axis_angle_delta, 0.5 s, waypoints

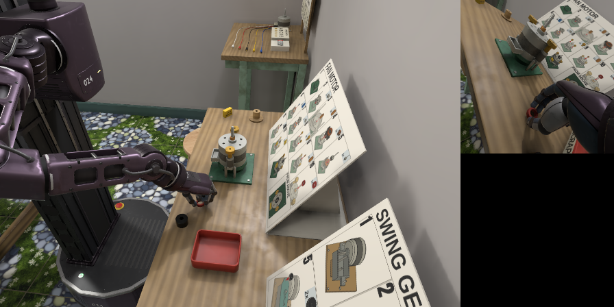R 466 -241 21, 3 2 -100, 86 50 3, 15, tips 12 26 104, 20 54 105, 5 53 105, -9 35 47, -18 35 42. Base. Camera 603 -724 578, -10 77 -63, 99 13 0

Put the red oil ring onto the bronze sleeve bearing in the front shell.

position: 1.5 4.0 9.4; gripper: 0.0; thumb: 0.1 1.1 -0.3; index: -0.1 -0.5 -0.2; middle: 0.0 -0.4 -0.2; ring: 0.0 0.0 -0.1; little: 0.0 0.0 0.0
base: 0.0 0.0 0.0
